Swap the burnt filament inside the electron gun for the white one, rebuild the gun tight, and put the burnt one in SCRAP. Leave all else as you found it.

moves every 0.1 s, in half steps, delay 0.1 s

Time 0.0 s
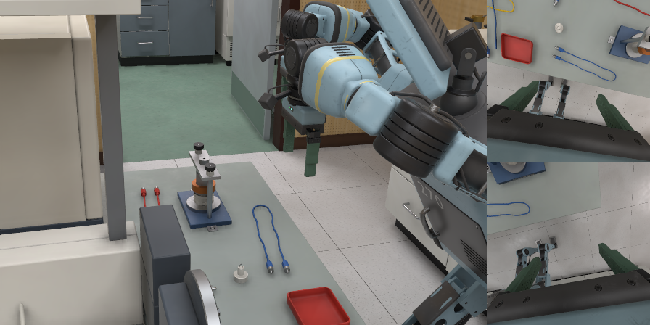C525 R537628615500600501471499596110e593585666 L534626523500600500470500595110e569581456

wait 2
B500498500
B500495500
B500492500
B500490500
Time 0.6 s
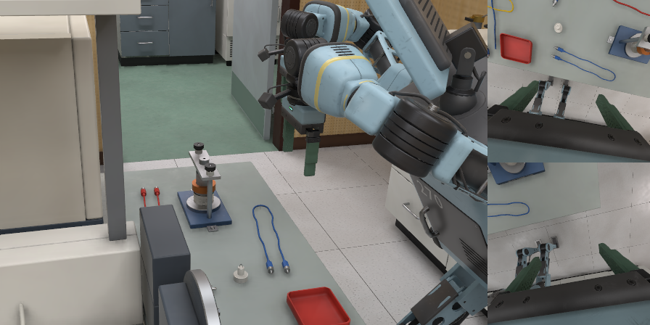C525 R537628616500600501471499596110e592585667 L533626525500600500470500595110e569581457

B499488500
B499485500
B499483501
B500481501
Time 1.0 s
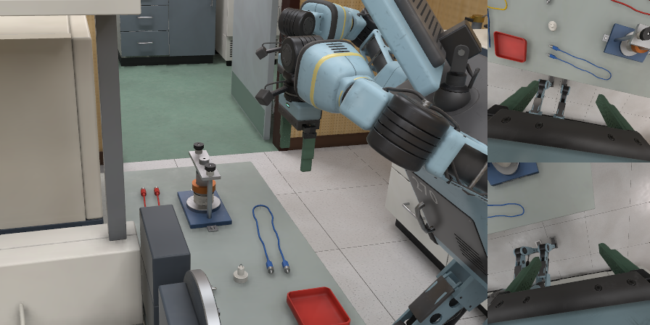C525 R536628621500600501471499596110e591585672 L532626530500600500470500595110e567581462

B500479500
B499477500
B499475500
B499473500
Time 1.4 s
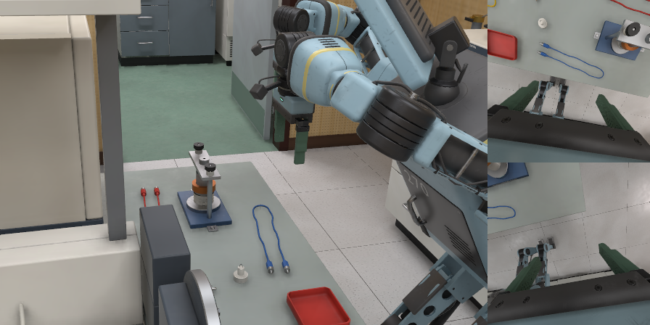C525 R533628630500600501471499596110e588585681 L529626539500600500470500595110e565581471

B499471500
B499469501
B499468501
B499467501
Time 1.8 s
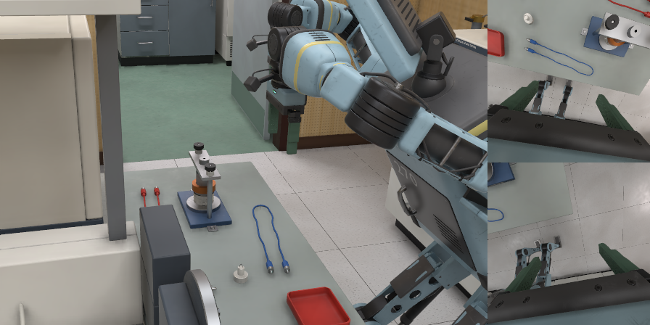C525 R529628643500600501471499596110e585585693 L526626551500600500470500595110e562581483

B499466500
B499464500
B499463501
B499462501
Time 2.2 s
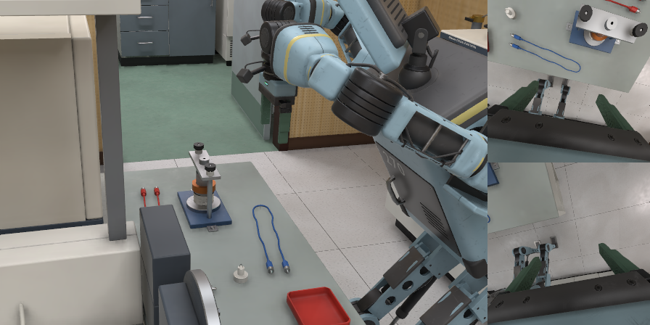C525 R525628657500600501471499596110e581585707 L522626566500600500470500595110e558581497

B498461501
B498460500
B499460500
B499460500
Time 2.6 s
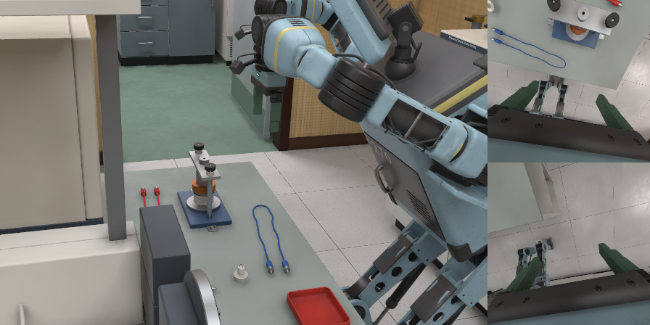C525 R521628673500600501471499596110e576585723 L517626582500600500469500595110e554581513

B499460501
B499460501
B499460501
B498460501
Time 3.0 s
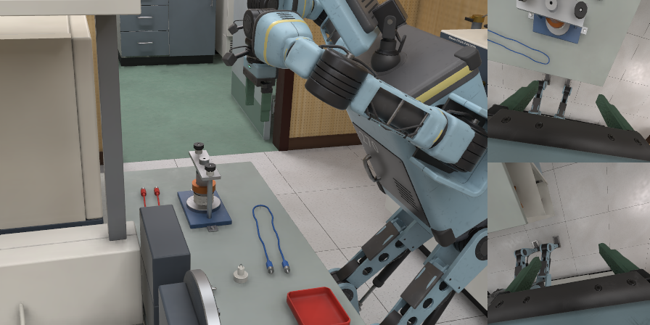C525 R515628690500600501470499596110e571585740 L512626599500600500469500595110e549581530

B498460501
B499461500
B499462500
B499463500
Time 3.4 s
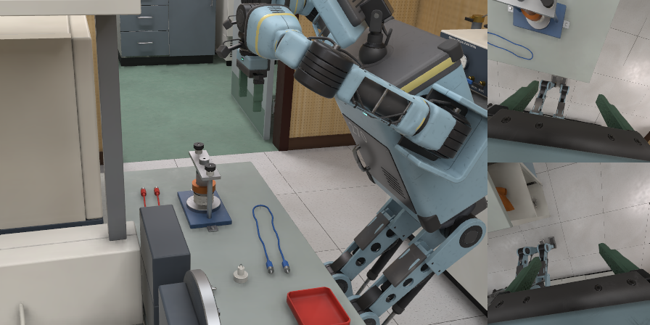C525 R511628707500600500470499595110e566585757 L508626615500600500469500595110e545581546

B499463501
B499464501
B499466501
B499468500
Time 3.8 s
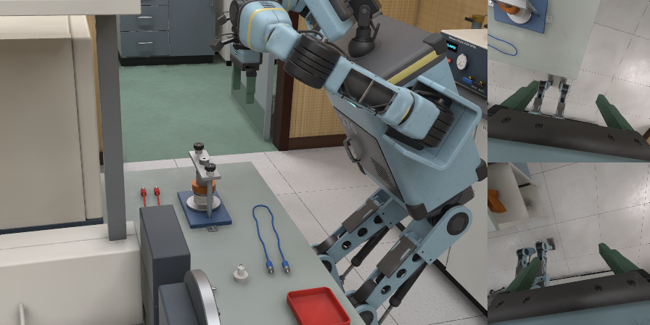C525 R506628722500600500470499595110e561585772 L503626630500600500469500595110e540581561

B499469500
B499470500
B499472501
B499474501
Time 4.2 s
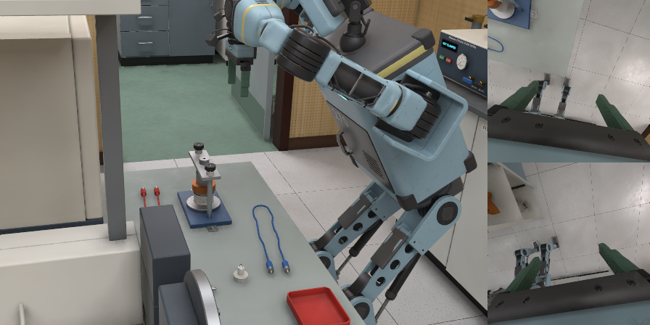C525 R502628734500600500470499595110e558585785 L500626643500600500469500595110e537581575

B499476500
B499478500
B499480500
B499482501
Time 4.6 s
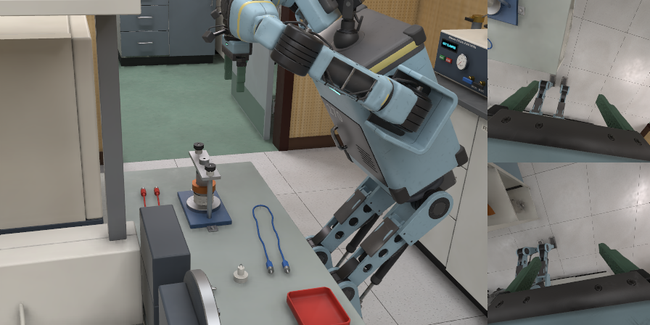C525 R500628744500600500470499595110e555585795 L497626653500600500469500595110e534581585

B500484500
B500486500
B500489500
B500492500
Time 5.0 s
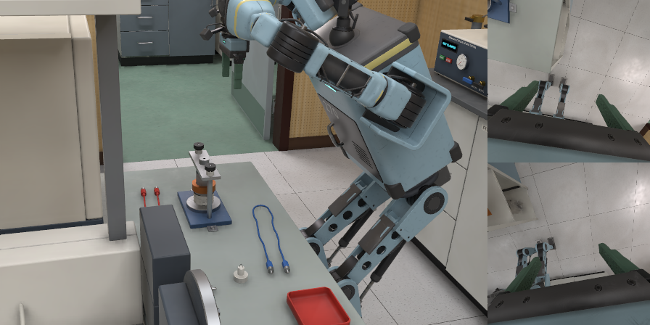C525 R497628750500600500470499595110e552585802 L495626659500600500469500595110e532581591

B500494500
B499496500
hold
hold
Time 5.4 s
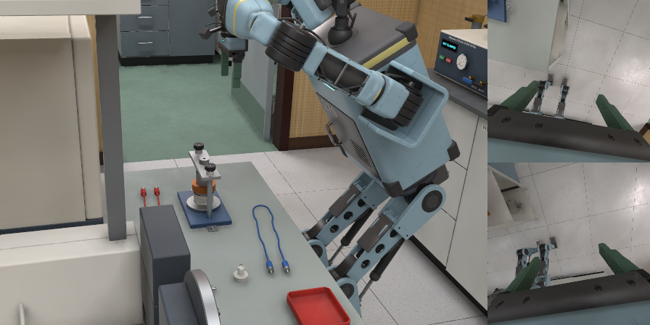C525 R497628752500600500470499595110e552585805 L494626661500600500469500595110e531581594

hold
hold
hold
hold
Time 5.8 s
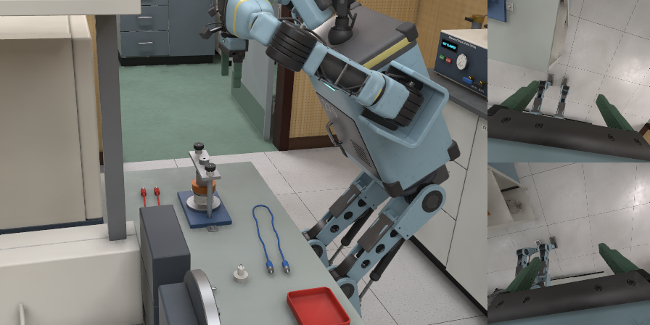C525 R497628752500600501470499595110e552585805 L495626661500600500469500595110e531581594

hold
L499498497
L496488486500502500500
L495478469500502500460
L489478440500504500460
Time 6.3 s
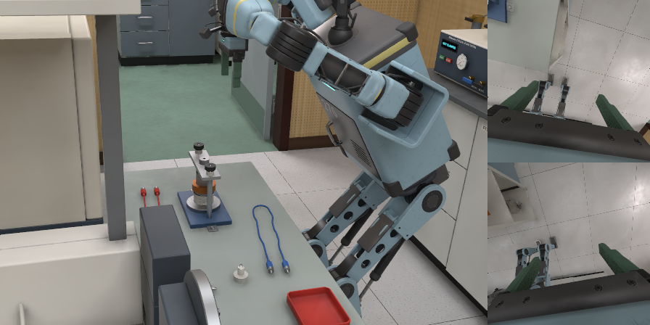C525 R497628752500600501470499595110e552585805 L494625660500600500469500595110e531581594

L481484413500506500460
L477492392500508500460
L478498383500508500469
L478502383500508500500e528512428
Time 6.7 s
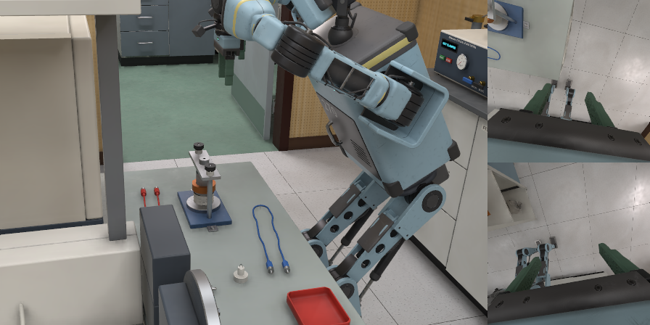C525 R497628752500600500470499595110e552585805 L491621643500600500473500596058e535582582

L476506382500508500500e529512434
L476510382499508502500
L475516381497508501500
L475518384498508499500
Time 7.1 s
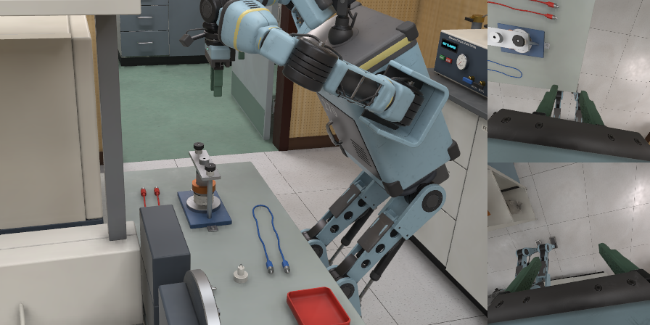C525 R497628752500600500470499595110e552585805 L486622617500600501479499598041e541586566

L476520386500508500500
L480526396500508500500
L483532407498508499500
L486534434498506499500
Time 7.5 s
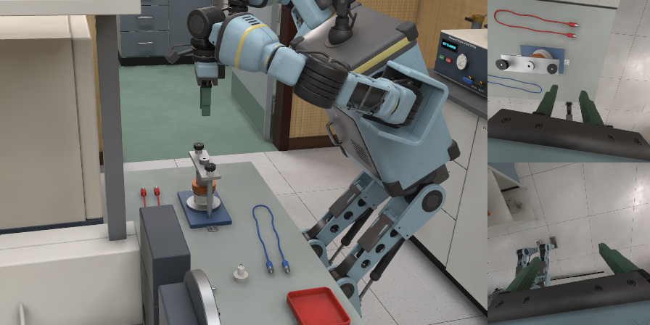C525 R497628752500600500470499595110e552585805 L481627593500600501485499599041e546592556

L492530463e510510487
L496518484499502502500
hold
hold
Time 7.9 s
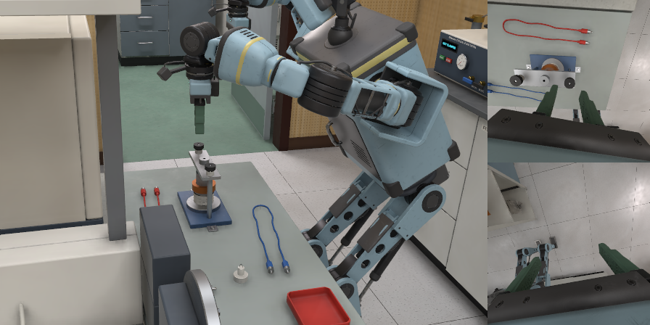C525 R497628752500600500470499595110e552586805 L479633582500600500489500599041e548595553

hold
L501514503500502500495
L500530504500504500500
L499544502500506500500
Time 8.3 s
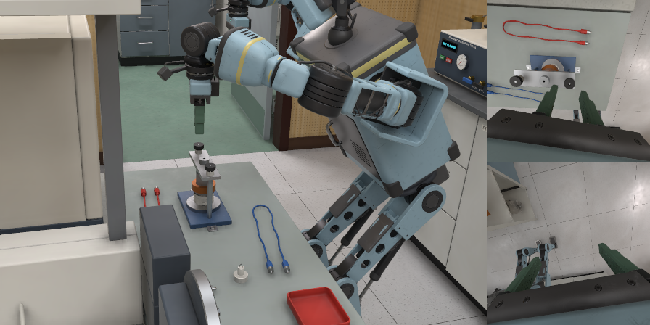C525 R497628752500600501470499595110e552586805 L479634583500600500489500599037e548596553

L499546502500508500500
L500542500500508500500
L500532500500506500500
L500516500
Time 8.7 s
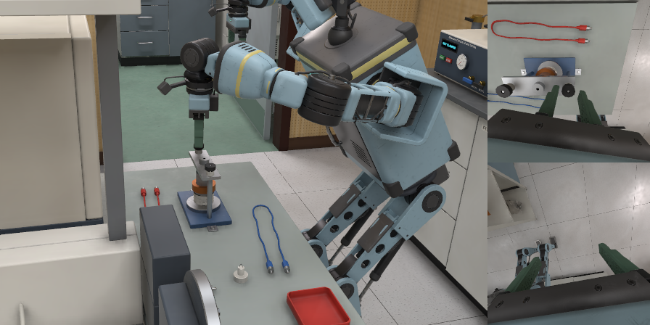C525 R497628752500600501470499595110e552586805 L478643583500600500495500600036e548600551

hold
L500500500
L500500500500500500480
hold
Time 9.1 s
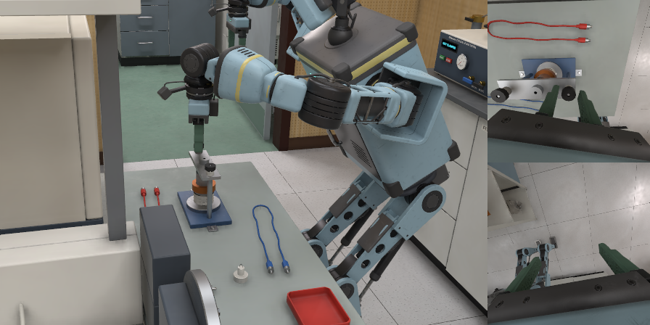C525 R497628752500600501470499595110e552586805 L478646583500600500496500600036e548601551

hold
hold
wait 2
L500500500500454500490
L500500500500408500500
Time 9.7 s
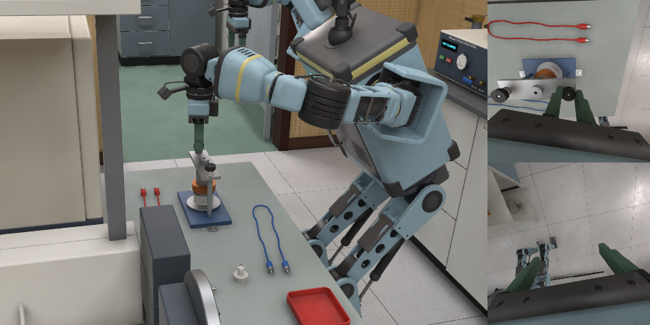C525 R497628752500600501470499595110e552586805 L478646583500600500496500600024e548601551

L500500500500388500500e501488503
L500500500502388501500
L500500500502388501500
L500500500502388501500
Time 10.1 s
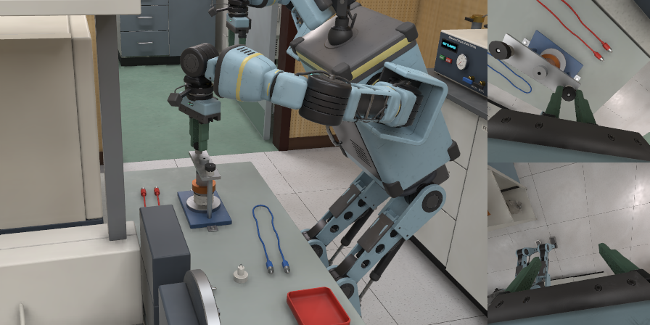C525 R497628752500600501470499595110e552586805 L478646583500600500429500570023e548600551

L500500500502388501500e504488500
L502500501500388500500
L502500501500388500500
L502500501500388500500
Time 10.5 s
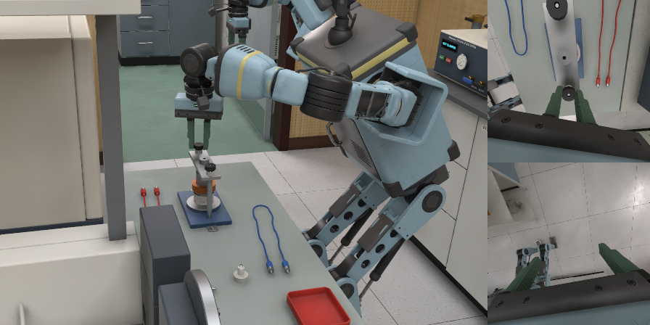C525 R497628752500600501470499595110e552586805 L478646583500600500400500494023e548598552

L502500501500388500500e503486502
L502500501500388500500
L502500501500388500500
L502500501500388500500
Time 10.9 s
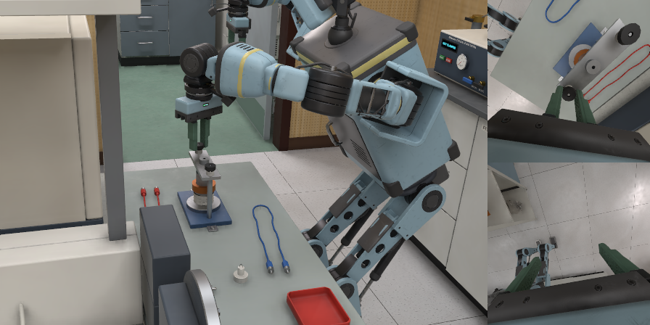C525 R497628752500600501470499595110e552585805 L478646583500600500438500422023e549595552

L502500501500388500500e505484503
L502500501500388500500
L501500503500386500500
L501500503500388500500
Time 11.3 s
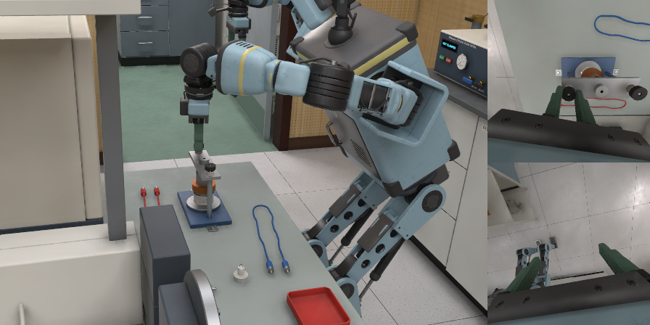C525 R497628752500600501470499595110e552585805 L478645583500600500516500401023e549592553

L501500503500388500500e503482506
L501500503500388500500
L501500503502390501500
L501500503502388501500
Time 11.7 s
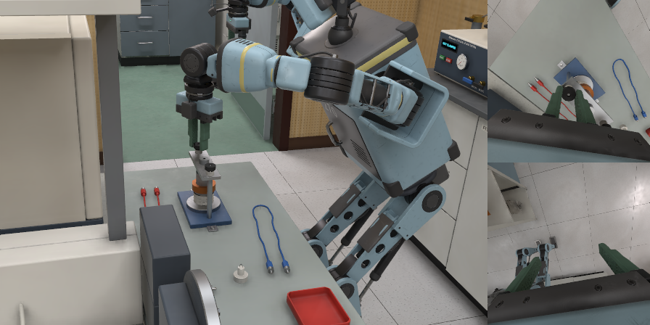C525 R497628752500600501470499595110e552585805 L478645583500600500585500447023e550589554

L501500503500388500500
L501500503500388500500e504478509
L501500503500388500500
L501500503500396500510
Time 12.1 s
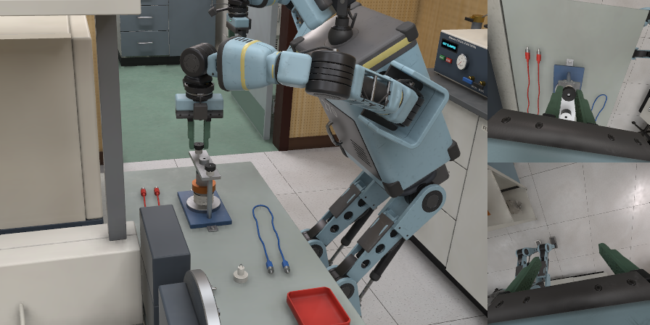C525 R497628752500600501470499595110e552585805 L478645583500600500596500527023e550586555

L501500503499434502509
L501500503499482502500
L500500500500544500500
L500500500500594500500
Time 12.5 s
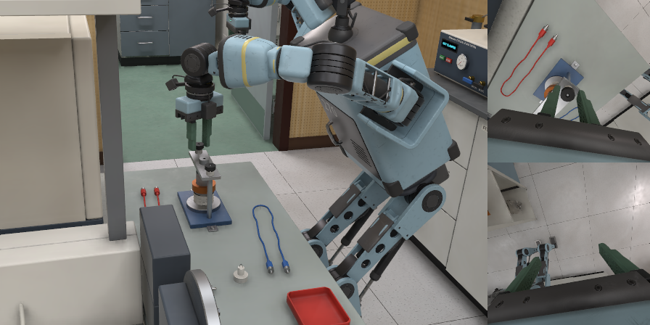C525 R497628752500600501470499595110e552585805 L479645583500600500573500569032e550584556

L498500499500614500500
L501500498500618500500e500514493
L501500498500618500500
L500500500500618500500
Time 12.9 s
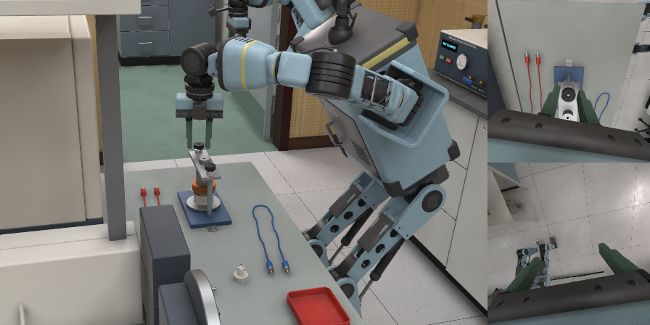C525 R497628752500600501470499595110e552585805 L479646583500600500600500498032e550587555

L500500500498618499500
L500500500498620499500
L500500500500620500500e498510496
L500502500500618500500
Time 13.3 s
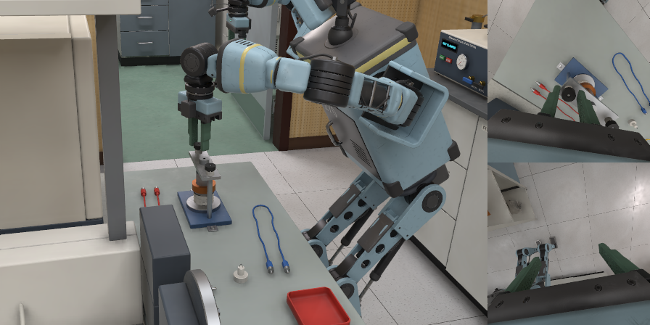C525 R497628752500600501470499595110e552586805 L479645583500600500561500421032e549591553

L500500500500620500500
L500500500500620500500
L498500499500620500500
L500500500500618500500e499510497
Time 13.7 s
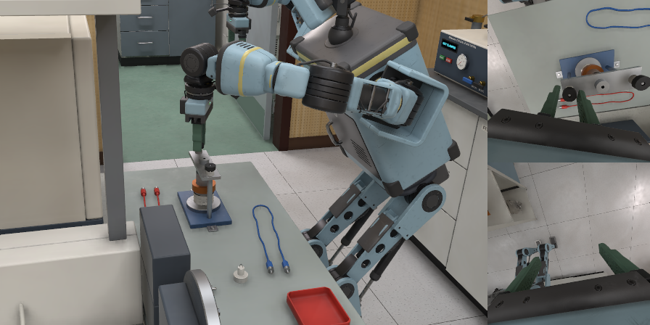C525 R497628752500600501470499595110e552585805 L479645583500600500478500402032e549594552

L500500500500618500500
L500500500500620500500
L500500500500620500500e498506499
L500500500500618500500
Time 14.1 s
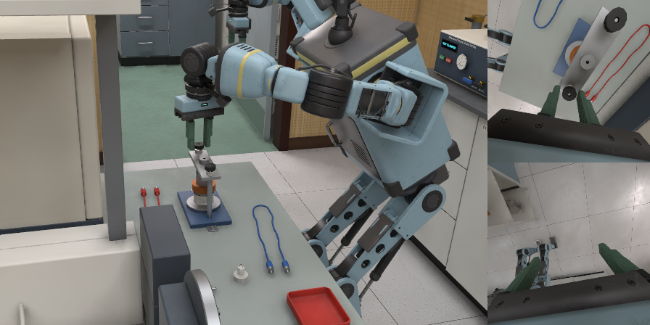C525 R497628752500600501470499595110e552585805 L479645583500600500410500456032e548597552

L500500500500618500500
L500502500500620500500
L500500500500618500500
L500500500498620499500e500504500
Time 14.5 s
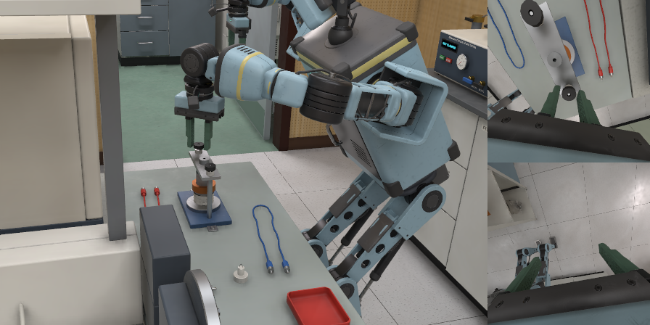C525 R497628752500600501470499595110e552585805 L478645583500600500409500542032e548599551

L500500500497620501500
L500500500500618500500
L500500500500618500500
L500500500500610500484
